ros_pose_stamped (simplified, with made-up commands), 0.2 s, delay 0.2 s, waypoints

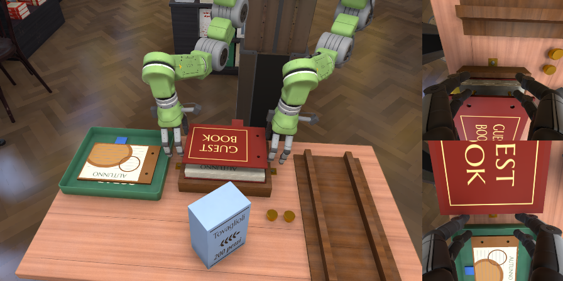R 433 -297 949, 0 12 -99, 100 4 0, 80, tips 18 -48 147, 18 48 147, -18 48 147, -18 -48 147. L 423 -4 948, 0 -11 -99, 100 4 0, 79, tips 18 48 146, 18 -48 146, -18 -48 147, -18 48 147. Base. Camera 1095 -113 1609, -71 -9 -69, -12 99 0
right_pose: {position: {x: 0.4335, y: -0.2970, z: 0.9491}, orientation: {x: -0.690, y: -0.721, z: -0.043, w: 0.041}}
right_gripper: {position: 0.0801}
right_thumb: {thumb_x: 0.0185, thumb_y: -0.0482, thumb_z: 0.1468}
right_index: {index_x: 0.0184, index_y: 0.0479, index_z: 0.1465}
right_middle: {middle_x: -0.0184, middle_y: 0.0478, middle_z: 0.1469}
right_ring: {ring_x: -0.0184, ring_y: -0.0480, ring_z: 0.1469}
left_pose: {position: {x: 0.4230, y: -0.0043, z: 0.9478}, orientation: {x: 0.691, y: 0.721, z: -0.038, w: 0.038}}
left_gripper: {position: 0.0793}
left_thumb: {thumb_x: 0.0185, thumb_y: 0.0477, thumb_z: 0.1462}
left_index: {index_x: 0.0184, index_y: -0.0476, index_z: 0.1465}
left_middle: {middle_x: -0.0184, middle_y: -0.0480, middle_z: 0.1468}
left_ring: {ring_x: -0.0184, ring_y: 0.0482, ring_z: 0.1466}
base: {forward: 0.0000, left: 0.0000, turn_left: 0.000}

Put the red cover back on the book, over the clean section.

right_pose: {position: {x: 0.4339, y: -0.2941, z: 0.9482}, orientation: {x: -0.691, y: -0.720, z: -0.045, w: 0.044}}
right_gripper: {position: 0.0796}
right_thumb: {thumb_x: 0.0197, thumb_y: -0.0481, thumb_z: 0.1469}
right_index: {index_x: 0.0184, index_y: 0.0480, index_z: 0.1466}
right_middle: {middle_x: -0.0184, middle_y: 0.0481, middle_z: 0.1469}
right_ring: {ring_x: -0.0184, ring_y: -0.0492, ring_z: 0.1468}
left_pose: {position: {x: 0.4229, y: -0.0108, z: 0.9490}, orientation: {x: 0.694, y: 0.717, z: -0.039, w: 0.043}}
left_gripper: {position: 0.0794}
left_thumb: {thumb_x: 0.0185, thumb_y: 0.0478, thumb_z: 0.1462}
left_index: {index_x: 0.0184, index_y: -0.0479, index_z: 0.1465}
left_middle: {middle_x: -0.0184, middle_y: -0.0485, middle_z: 0.1468}
left_ring: {ring_x: -0.0184, ring_y: 0.0497, ring_z: 0.1466}
base: {forward: 0.0000, left: 0.0002, turn_left: 0.000}
